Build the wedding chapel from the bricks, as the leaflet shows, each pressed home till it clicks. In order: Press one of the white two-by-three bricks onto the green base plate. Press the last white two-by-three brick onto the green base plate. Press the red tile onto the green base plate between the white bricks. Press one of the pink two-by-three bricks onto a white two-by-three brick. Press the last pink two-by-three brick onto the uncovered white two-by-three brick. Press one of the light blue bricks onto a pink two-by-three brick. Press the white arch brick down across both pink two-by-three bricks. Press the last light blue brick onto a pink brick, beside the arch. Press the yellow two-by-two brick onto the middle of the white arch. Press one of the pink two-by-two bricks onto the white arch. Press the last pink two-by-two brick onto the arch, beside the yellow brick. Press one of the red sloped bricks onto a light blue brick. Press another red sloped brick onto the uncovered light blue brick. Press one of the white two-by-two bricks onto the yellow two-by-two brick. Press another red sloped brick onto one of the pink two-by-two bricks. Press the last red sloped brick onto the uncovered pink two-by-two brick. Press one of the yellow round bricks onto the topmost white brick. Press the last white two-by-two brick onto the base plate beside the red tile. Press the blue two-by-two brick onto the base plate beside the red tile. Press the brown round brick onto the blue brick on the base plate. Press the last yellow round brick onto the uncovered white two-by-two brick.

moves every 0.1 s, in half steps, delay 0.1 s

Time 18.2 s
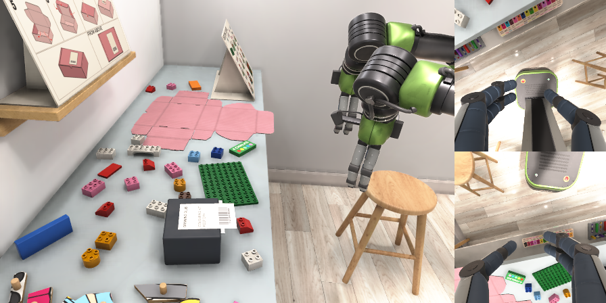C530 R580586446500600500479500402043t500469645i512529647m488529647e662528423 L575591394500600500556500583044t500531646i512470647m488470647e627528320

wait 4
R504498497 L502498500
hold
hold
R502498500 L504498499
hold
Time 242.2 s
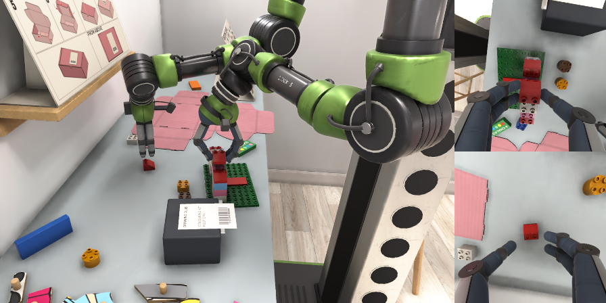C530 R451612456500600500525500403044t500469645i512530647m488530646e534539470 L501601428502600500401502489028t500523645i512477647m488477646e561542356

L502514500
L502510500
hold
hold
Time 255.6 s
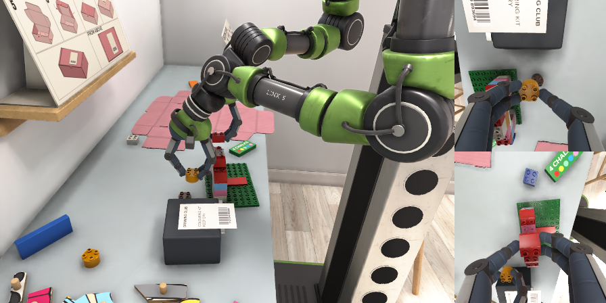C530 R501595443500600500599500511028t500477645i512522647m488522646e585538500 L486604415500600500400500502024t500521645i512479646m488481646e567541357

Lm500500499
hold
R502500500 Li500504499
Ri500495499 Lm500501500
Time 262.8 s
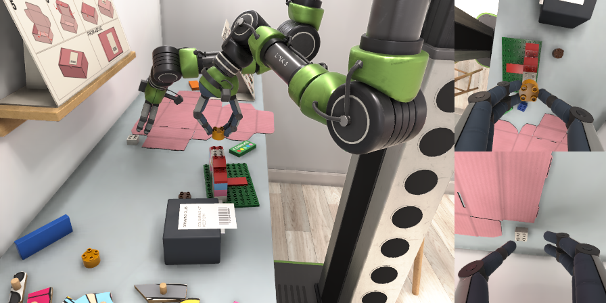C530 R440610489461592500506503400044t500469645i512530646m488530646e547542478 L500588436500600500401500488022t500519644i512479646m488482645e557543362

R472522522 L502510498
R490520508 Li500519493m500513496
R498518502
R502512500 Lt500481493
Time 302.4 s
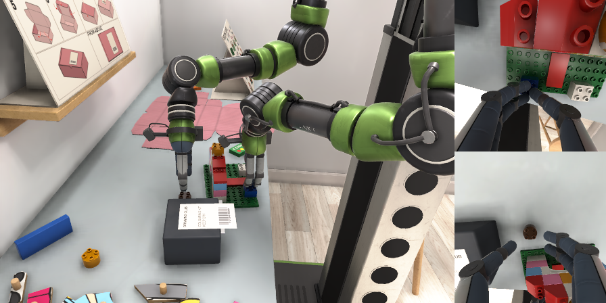C530 R481610417500600500491500600043t500469645i512530647m488530647e554543476 L522617426501600496488504599000t500506645i512493647m488494647e572537343

Lt500484491i500513494m500513494
Lt500475484i500520489m500520489
Lt500482489i500515492m500515492
Lt500490495i500509496m500509496
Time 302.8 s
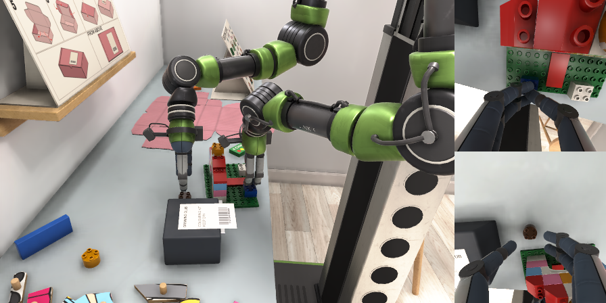C530 R481610417500600500491500600043t500469645i512530647m488530647e554543476 L522617426501600496488504599000t500501643i512497645m488497645e572537343

Lt500498499i500503499m500503499
Lt500504502i500498501m500498501
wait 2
L502502500t500501500
L502510500
L502516500
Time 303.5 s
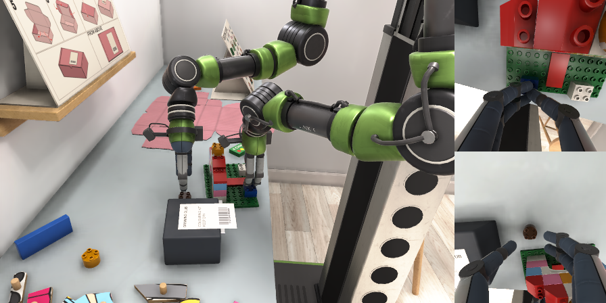C530 R481610417500600500491500600043t500469645i512530647m488530647e554543476 L522617426501600496488504599000t500503644i512495646m488495646e572537343

L502520500
L502524498
L503530497t500493496i500507496m500508496
L501534496t500490496i500510495m500511495
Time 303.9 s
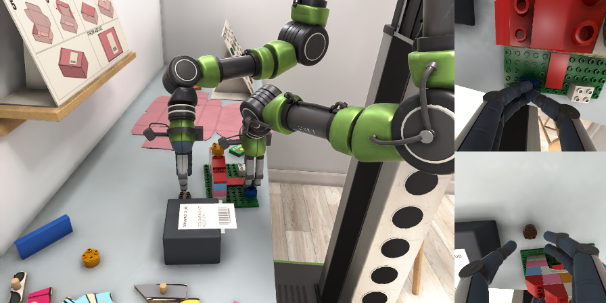C530 R481610417500600500491500600043t500469645i512530647m488530647e554543476 L522618427500600497488503599000t500501641i512495646m488495646e571538344

L501540494t500493498i500509496m500509496
L501534494i500509497
L503516497t500497500i500506499m500506499
L502500498t500501502i500503501m500503500
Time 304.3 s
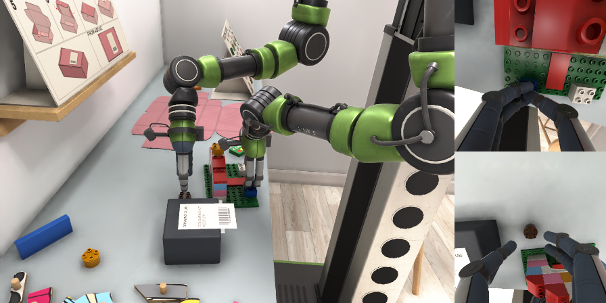C530 R481610417500600500491500600043t500469645i512530647m488530647e554543476 L522619427500600497488503599000t500498641i512496644m488497644e571538344

L502482498t500502503i500502501m500501501
L502476498500500500500t500502502
L502478498m500503499
Lt500499499i500504498m500504498
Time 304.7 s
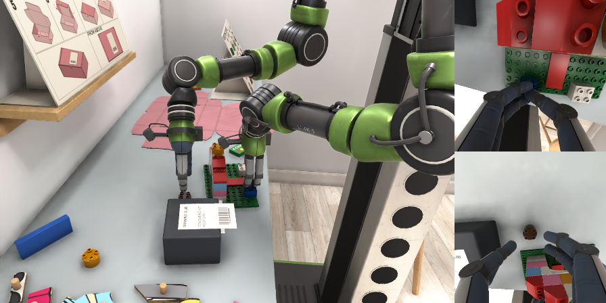C530 R481611417500600500491500600043t500469645i512530647m488530647e554543476 L522617427501600496488504599000t500501643i512495646m488495646e572537343

Lt500498499
Lt500497499i500505498m500505498
Lt500496498i500506497m500506497
R502504500500502500500 L500496500
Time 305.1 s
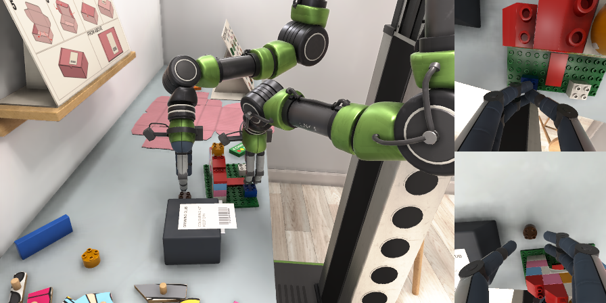C530 R481610417500600500491500600043t500469645i512530647m488530647e554543476 L522616426501600496488504599000t500500643i512496646m488496646e572537343

R502518500500508500500 L499482496504500501500t500504501i500498499m500498499
R504536501500514500500 L497464487508498502500t500520503i500485501m500485501
R504550501500514500500 L487444460508492502500t500526503i500480501m500480501
R504556499500512500500 L474430433504488501500t500527502i500477501m500477501
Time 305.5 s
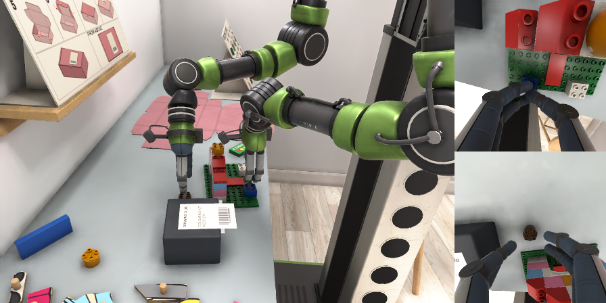C530 R481614417500600500496500600043t500469645i512530647m488530647e554543476 L521612425500600499488501599003t500509644i512489646m488489646e575536341

R502554498 L463420410502482500500
R502548500t500504500i500495500m500495500 L458416398500480500500
R502534500 L454418397500478500500
Rt500504500i500495500m500495500 L449426400498476500500
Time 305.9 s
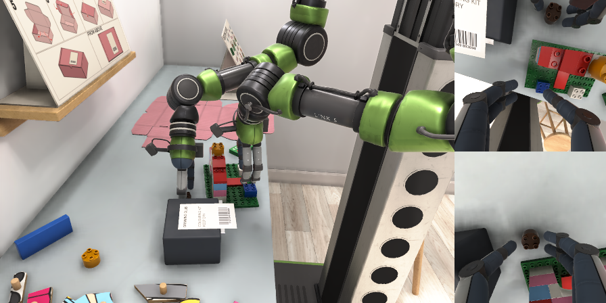C530 R481622417501600500500500600040t500471645i512528647m488528647e553543475 L516600411500600501478499598043t500530645i512471647m488471647e590532345

Rt500504500i500495500m500495500 L429446406498470500500
Rt500504500i500495500m500495500 L407470413498462502500
Rt500504500 L383496422498454502500
Ri500498499m500497499 L368518431498448500500
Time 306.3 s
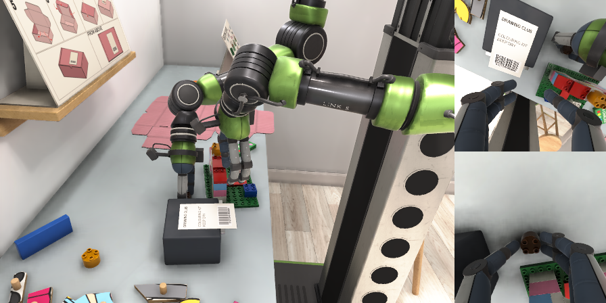C530 R482624417500600500500500600029t500476645i512522647m488522647e553543475 L504592397500600501462499592044t500531645i512470647m488470647e593534361

Rt500508498i500494498m500494498 L359530435498444500500
Rt500510497i500492498m500492498 L356536438498442500500
Rt500506498i500494499m500495499 L358536441498442502500
Ri500494498 L357536443498442502500
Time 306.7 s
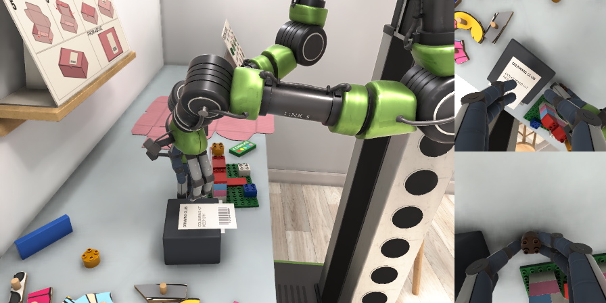C530 R481624417500600500500500600024t500479645i512521646m488519646e553543475 L481596386501600500435500576044t500531645i512470647m488470647e576540369

L357536443498442502500
Rt500504499i500495499m500497499 L357536443500442502500
L363534444500444502500
L374532449499448504500
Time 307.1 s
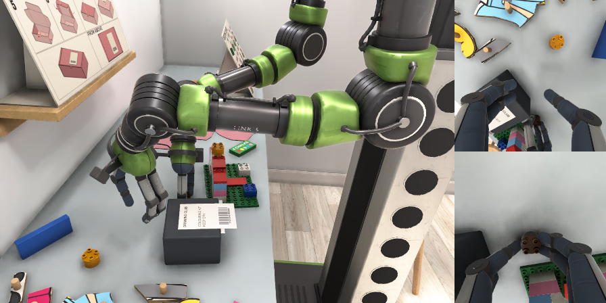C530 R481624417500600500500500600025t500478645i512520646m488519646e553543475 L458603377501600500415501552044t500531645i512470647m488470647e557543370

L396526460498458502500
Rt500504499 L423520470498470502500
L455518483498482502500
Ri500496499 L479520491500490502500
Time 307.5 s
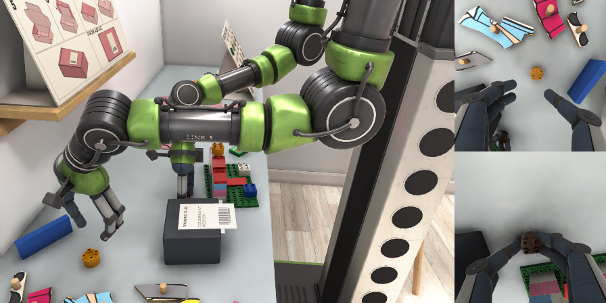C530 R481624417500600500500500600025t500478645i512520647m488519646e553543475 L442607370501600500405501531044t500531645i512470647m488470647e543543369

L494518499
L500516500
L502510500
L502506500
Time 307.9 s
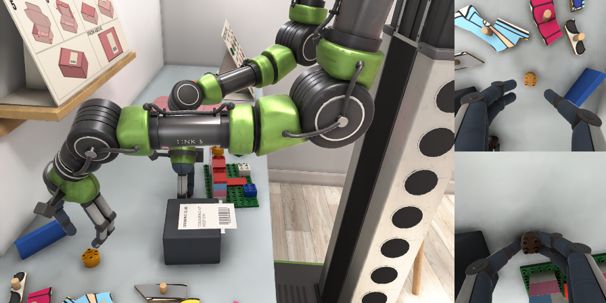C530 R481624417500600500500500600025t500478645i512520647m488519646e553543475 L440610369500600500404500529044t500531645i512470647m488470647e542542369

hold
hold
hold
R502480502 L504518501
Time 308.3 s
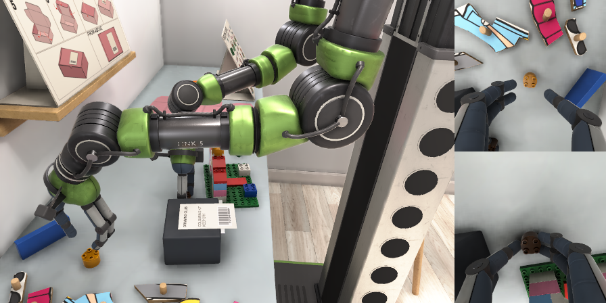C530 R481624417500600500500500600025t500478645i512520647m488519646e553543475 L440611369500600500404500529044t500531645i512470647m488470647e542542369

R502456502 L504536501
R504424509 L504552501
R508398520 L504558501
R517380543500498500500 L502556500
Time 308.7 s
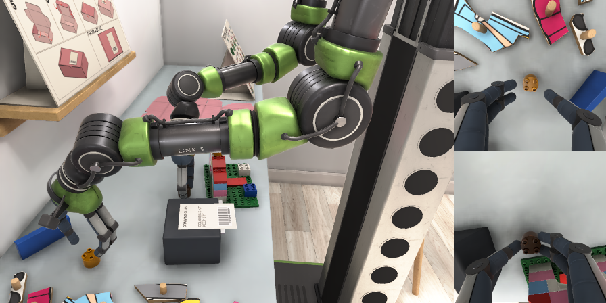C530 R482614418500600500500500600025t500478645i512520647m488519646e556543477 L440618369500600500404500529044t500531645i512470647m488470647e541542369

R524372565 L504548501t500496500i500505500m500505500
R530370583 L502532500t500495500
R532368592500498500500 Li500505500m500506500
R532368594 Lt500495500i500505500m500506500
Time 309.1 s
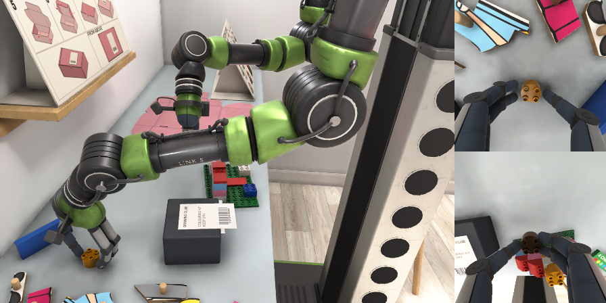C530 R485594429500600499499501600025t500478645i512520647m488519646e565543481 L440624369500600500404500529035t500527645i512474647m488474647e539542369

R533368596502496500500 L502500500t500495500i500505500m500505500
R534368594502496498500 Lt500499500i500501500m500501500
R536374592502496498500 Lt500495499i500505499m500505499
R548396577502496498500 Lt500490497i500509498m500509498
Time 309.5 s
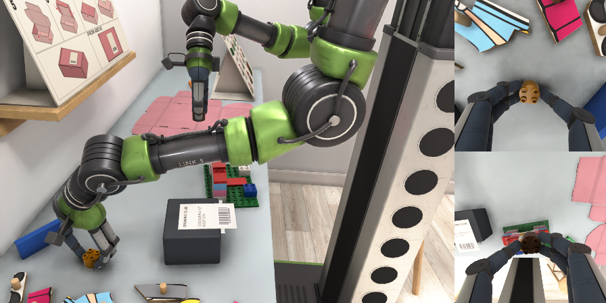C530 R490573444499600499497501600025t500478645i512520647m488519646e570543482 L440624369500600500404500529028t500523645i512478647m488479647e539542369

R563432556502494498500 Lt500489496i500509497m500509497
R573496511 Lt500491497m500507498
R577554468500494498500 Lt500493498i500506498m500506498
R576598437 Lt500494499
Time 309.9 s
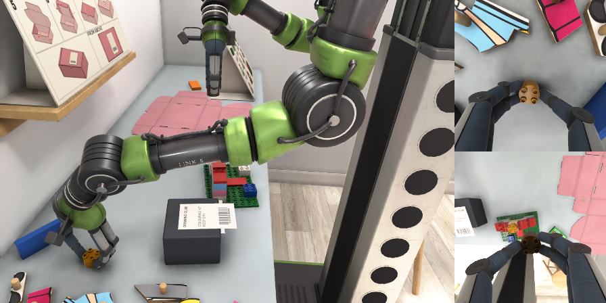C530 R500568449500600500494500600025t500478645i512520647m488519646e579541484 L440624369500600500404500529024t500521644i512479646m488481646e539542369

R574616427500496500500 Li500506499m500505499
R573622422500496500500 Lt500494499i500505499
R571624422500496502500 Lt500495499m500504499
R571620424498496502500 Lt500496499i500504499m500504499
